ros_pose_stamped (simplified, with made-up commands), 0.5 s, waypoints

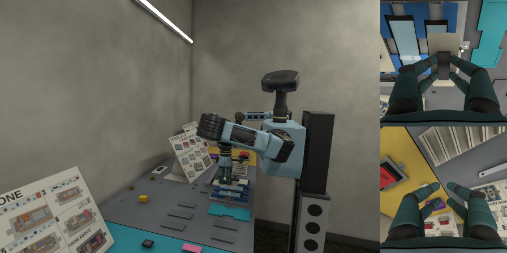R 313 -481 162, 16 -8 -98, 43 90 0, 12, tips 19 -14 131, 19 14 131, -19 14 131, -19 -14 131. L 290 54 94, -3 0 -100, 1 100 0, 19, tips 19 18 131, 19 -18 131, -19 -17 131, -19 18 130. Base. Camera 156 1070 521, 31 -94 -15, -95 -31 2
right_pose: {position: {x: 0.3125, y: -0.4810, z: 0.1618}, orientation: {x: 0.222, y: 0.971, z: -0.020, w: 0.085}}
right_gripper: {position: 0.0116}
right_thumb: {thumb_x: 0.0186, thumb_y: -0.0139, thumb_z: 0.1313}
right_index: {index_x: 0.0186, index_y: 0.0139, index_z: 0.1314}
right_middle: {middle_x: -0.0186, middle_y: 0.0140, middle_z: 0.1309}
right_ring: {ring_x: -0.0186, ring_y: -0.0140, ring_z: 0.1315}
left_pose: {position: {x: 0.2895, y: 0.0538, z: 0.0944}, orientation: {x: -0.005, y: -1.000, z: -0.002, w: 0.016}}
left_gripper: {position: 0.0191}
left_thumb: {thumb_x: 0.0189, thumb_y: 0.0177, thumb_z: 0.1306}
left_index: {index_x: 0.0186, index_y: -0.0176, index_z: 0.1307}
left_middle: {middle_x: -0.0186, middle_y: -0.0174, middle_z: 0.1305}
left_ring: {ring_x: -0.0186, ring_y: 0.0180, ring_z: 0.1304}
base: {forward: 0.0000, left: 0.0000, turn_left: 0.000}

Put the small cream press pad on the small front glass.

right_pose: {position: {x: 0.3126, y: -0.4808, z: 0.1619}, orientation: {x: 0.222, y: 0.971, z: -0.020, w: 0.085}}
right_gripper: {position: 0.0114}
right_index: {index_x: 0.0186, index_y: 0.0135, index_z: 0.1309}
right_middle: {middle_x: -0.0186, middle_y: 0.0136, middle_z: 0.1309}
right_ring: {ring_x: -0.0186, ring_y: -0.0136, ring_z: 0.1310}
left_pose: {position: {x: 0.2617, y: 0.0371, z: 0.0496}, orientation: {x: -0.002, y: -1.000, z: -0.002, w: 0.021}}
left_gripper: {position: 0.0047}
left_thumb: {thumb_x: 0.0189, thumb_y: 0.0096, thumb_z: 0.1279}
left_index: {index_x: 0.0186, index_y: -0.0059, index_z: 0.1266}
left_middle: {middle_x: -0.0186, middle_y: -0.0052, middle_z: 0.1260}
left_ring: {ring_x: -0.0186, ring_y: 0.0058, ring_z: 0.1259}
base: {forward: 0.0002, left: -0.0002, turn_left: 0.000}
